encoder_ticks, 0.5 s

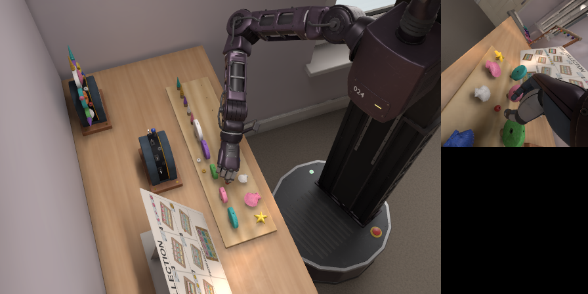R joints 31 62 -64 112 44 -29 -3, 438 -175 61, 25 -3 -97, 57 81 12, 11, tips 12 22 104, 13 56 105, 5 37 62, -9 34 56, -18 33 50. Torso joints 696. Base. Camera 863 303 1215, -34 -42 -84, -77 64 0
2402,2756,1320,3322,2552,1713,2019,11,12,22,104,13,56,105,5,37,62,-9,34,56,-18,33,50,696,0,0,2048

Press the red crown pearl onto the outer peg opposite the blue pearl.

2374,2719,1307,3253,2530,1761,2000,11,12,22,104,12,56,105,5,36,62,-9,34,55,-18,33,50,696,0,0,2048
